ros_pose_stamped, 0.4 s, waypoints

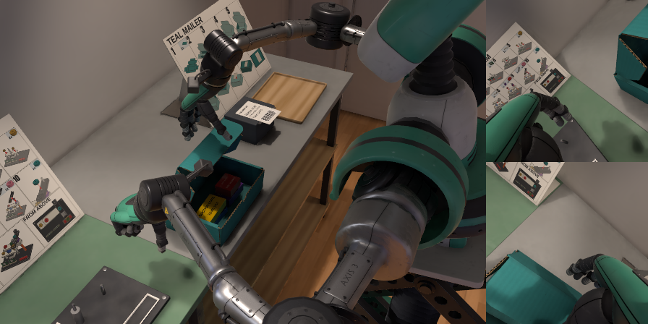R 504 41 965, -29 0 -96, 96 0 -29, 96, tips 15 -8 124, 21 102 125, 4 103 125, -13 102 122, -28 99 105. L 478 316 914, 0 -1 -100, -97 26 0, 60, tips 15 -9 125, 24 -84 126, 6 -84 126, -9 -40 65, -22 -39 59. Base. Camera 12 793 1635, 36 -68 -64, -89 -46 -1
right_pose: {position: {x: 0.5042, y: 0.0408, z: 0.9652}, orientation: {x: -0.699, y: -0.700, z: 0.104, w: 0.103}}
right_gripper: {position: 0.0955}
right_thumb: {thumb_x: 0.0145, thumb_y: -0.0081, thumb_z: 0.1239}
right_index: {index_x: 0.0211, index_y: 0.1016, index_z: 0.1252}
right_middle: {middle_x: 0.0044, middle_y: 0.1032, middle_z: 0.1254}
right_ring: {ring_x: -0.0125, ring_y: 0.1016, ring_z: 0.1217}
right_little: {little_x: -0.0280, little_y: 0.0989, little_z: 0.1052}
left_pose: {position: {x: 0.4779, y: 0.3164, z: 0.9144}, orientation: {x: 0.610, y: -0.793, z: 0.003, w: 0.005}}
left_gripper: {position: 0.0603}
left_thumb: {thumb_x: 0.0149, thumb_y: -0.0088, thumb_z: 0.1247}
left_index: {index_x: 0.0238, index_y: -0.0839, index_z: 0.1257}
left_middle: {middle_x: 0.0060, middle_y: -0.0843, middle_z: 0.1255}
left_ring: {ring_x: -0.0095, ring_y: -0.0400, ring_z: 0.0654}
left_little: {little_x: -0.0215, little_y: -0.0392, little_z: 0.0592}
base: {forward: 0.0000, left: 0.0000, turn_left: 0.000}

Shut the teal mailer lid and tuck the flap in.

right_pose: {position: {x: 0.4707, y: 0.0387, z: 0.9224}, orientation: {x: -0.699, y: -0.700, z: 0.105, w: 0.104}}
right_gripper: {position: 0.0784}
right_thumb: {thumb_x: 0.0147, thumb_y: 0.0053, thumb_z: 0.1267}
right_index: {index_x: 0.0211, index_y: 0.0933, index_z: 0.1265}
right_middle: {middle_x: 0.0043, middle_y: 0.0989, middle_z: 0.1253}
right_ring: {ring_x: -0.0126, ring_y: 0.0972, ring_z: 0.1216}
right_little: {little_x: -0.0280, little_y: 0.0977, little_z: 0.1059}
left_pose: {position: {x: 0.4778, y: 0.3163, z: 0.9144}, orientation: {x: 0.610, y: -0.793, z: 0.003, w: 0.005}}
left_gripper: {position: 0.0608}
left_thumb: {thumb_x: 0.0150, thumb_y: -0.0080, thumb_z: 0.1246}
left_index: {index_x: 0.0240, index_y: -0.0842, index_z: 0.1259}
left_middle: {middle_x: 0.0060, middle_y: -0.0844, middle_z: 0.1256}
left_ring: {ring_x: -0.0095, ring_y: -0.0400, ring_z: 0.0655}
left_little: {little_x: -0.0212, little_y: -0.0392, little_z: 0.0598}
